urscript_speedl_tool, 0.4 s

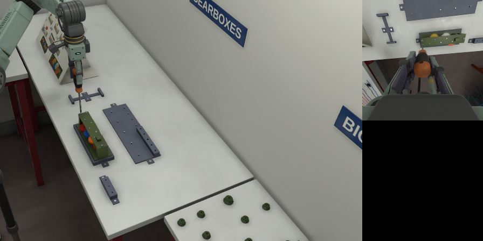R -287 870 1189, 0 100 0, 40 0 -92, 31. Base. Camera 1921, 6 66 75, 100 -9 0

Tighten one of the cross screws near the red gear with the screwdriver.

speedl(in_tool([0.000, -0.003, 0.002, 0.00, 0.00, -2.04]), a=5)
rq_move(252)
set_base([0.000, 0.000, 0.000])
